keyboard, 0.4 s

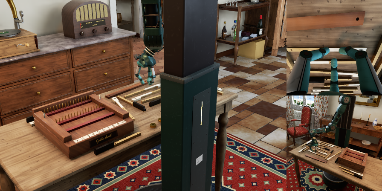R 2 627 1628, 0 100 0, 99 0 17, 30, tips 0 -23 152, 20 12 152, -20 12 152. Base. Camera 680, -1 40 92, 100 3 0

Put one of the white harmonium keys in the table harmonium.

> f30
